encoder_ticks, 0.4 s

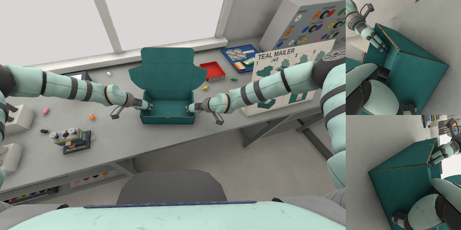R joints 85 48 -122 100 -28 -16 86, 479 -114 26, 51 0 -86, 2 100 1, 3, tips 14 33 103, 19 49 104, 5 49 104. L joints 83 51 -115 93 -30 6 77, 485 128 32, 37 -3 -93, 5 100 -1, 20, tips 13 -26 103, 18 -58 105, 3 -57 105. Torso joints 321. Base. Head -1 55. Camera 89 -3 597, 53 -1 -85, -3 -100 0
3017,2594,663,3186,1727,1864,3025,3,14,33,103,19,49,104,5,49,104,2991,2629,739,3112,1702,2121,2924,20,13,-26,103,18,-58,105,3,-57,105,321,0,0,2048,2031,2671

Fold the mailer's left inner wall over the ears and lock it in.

3005,2592,667,3179,1720,1857,3023,0,19,69,80,16,28,93,4,36,98,2960,2644,772,3108,1689,2132,2897,4,15,-43,97,17,-43,101,4,-50,102,321,0,0,2048,2031,2671
